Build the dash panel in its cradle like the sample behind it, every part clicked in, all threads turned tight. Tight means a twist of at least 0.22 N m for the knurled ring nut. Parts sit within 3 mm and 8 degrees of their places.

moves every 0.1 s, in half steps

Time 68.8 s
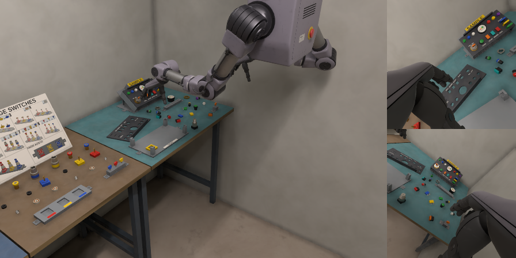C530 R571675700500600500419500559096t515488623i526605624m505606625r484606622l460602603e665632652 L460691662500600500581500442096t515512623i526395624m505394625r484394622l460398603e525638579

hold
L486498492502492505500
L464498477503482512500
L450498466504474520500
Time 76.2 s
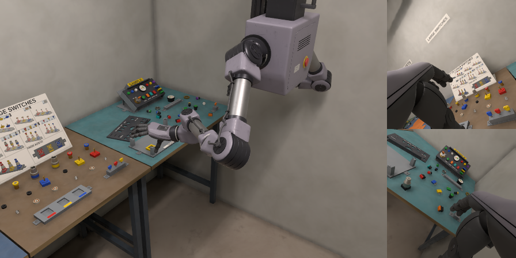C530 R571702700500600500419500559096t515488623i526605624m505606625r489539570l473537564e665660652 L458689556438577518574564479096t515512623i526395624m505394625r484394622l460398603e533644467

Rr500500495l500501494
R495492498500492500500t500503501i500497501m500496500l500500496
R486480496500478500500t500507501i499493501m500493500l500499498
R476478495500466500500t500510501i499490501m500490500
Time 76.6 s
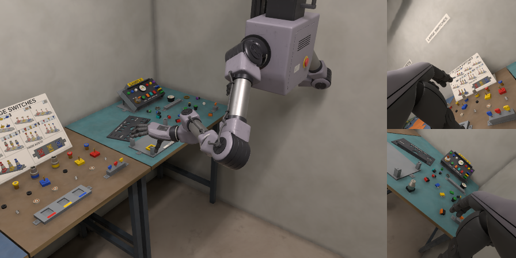C530 R569700699500600500413500550092t515493624i525600626m505601625r489540566l473538560e666658655 L458689556438577518574564479096t515512623i526395624m505394625r484394622l460398603e533644467

R468482494500462500500t500511501i499490500m500489500
R460486491500462500500t500510500i499490500m500489500
R455490488500462500500t500511500i499490500m500489500
R447492487498462499500t500511500i499490500m500489500
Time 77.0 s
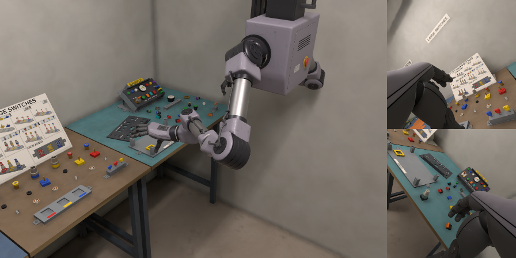C530 R560697697500600500403500523065t515506625i524586626m505587625r489540566l473537560e659661660 L458689556438577518574564479096t515512623i526395624m505394625r484394622l460398603e534644467

R438494482498462499500t500511500i499490500m500489500
R433494483499462502500t500511500i499490500m500490500
R430496481499460502500t500506499i500497499m500497499l500500499
R431498484500460500500t502525495i499488498m500488497r500500498l500500498
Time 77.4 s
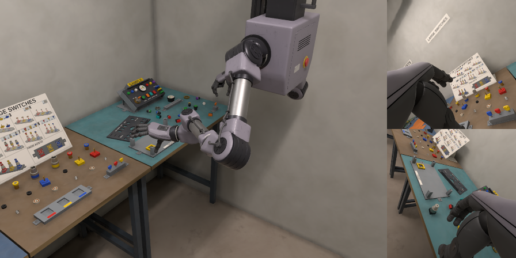C530 R546696693500600500400500494044t515518624i523577625m505577625r489540566l473537559e638672656 L458689556438577518574564479096t515512623i526395624m505394625r484394622l460398603e534644467

R429500483500462500500t500499500i500498500m500498500r500501500l500501500
R430502481500462500500t499497501l500500501
R430504481500462500500r500500501
R431508482500462500500
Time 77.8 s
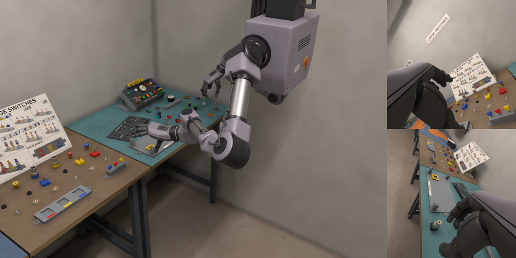C530 R531697689500600500406500466040t515519624i523574625m505575625r489540566l473538560e613677652 L458689556438577518574564479096t515512623i526395624m505394625r484394622l460398603e534644467

R433516483500462500500
R439524483500462500500
R443532485500462500500
R450542488500462500500
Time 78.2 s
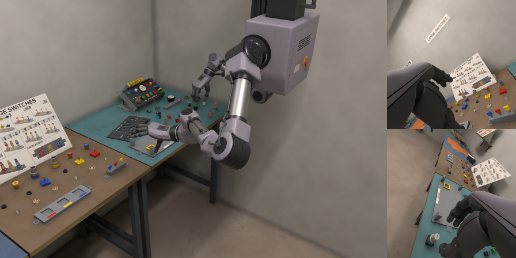C530 R519702686500600499418500443040t515519625i523575625m505575625r489540566l473537560e593675650 L458689556438577518574564479096t515512623i526395624m505394625r484394622l460398603e534644467

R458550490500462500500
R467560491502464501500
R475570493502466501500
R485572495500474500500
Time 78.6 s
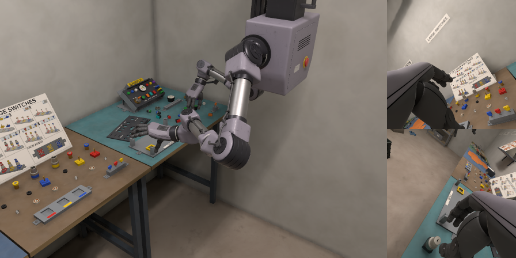C530 R511717684500600500438500422040t515519625i523575625m505575625r489540566l473537560e582671650 L458689556438577518574564479096t515512623i526395624m505394625r484394622l460398603e534644467

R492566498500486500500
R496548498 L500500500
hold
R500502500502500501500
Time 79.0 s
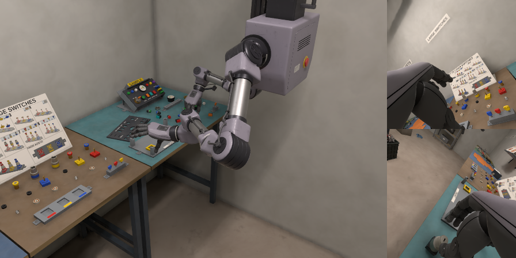C530 R510725683500600500441500419040t515519625i523575625m505575625r489540566l473537560e579670651 L458689556438577518574564479096t515512623i526395624m505394625r484394622l460398603e533644467

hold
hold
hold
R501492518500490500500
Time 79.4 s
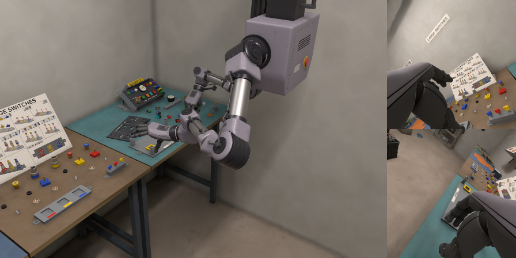C530 R510725684500600500442500418040t515519625i523575626m505575625r489540566l473537560e579670651 L458689556438577518574564479096t515512623i526395624m505394625r484394622l460398603e533644467

R502486534500480500500
R501486551500476500500
R504496554500476500500
R504506550500478500500
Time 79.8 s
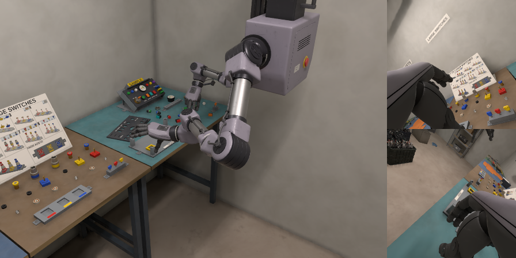C530 R511723694500600500457500410040t515519625i523575626m505575625r489540566l473537560e574664660 L458689556438577518574564479096t515512623i526395624m505394625r484394622l460398603e533644467

R502512538500480500500
R500508520500486500500
R499502506
hold
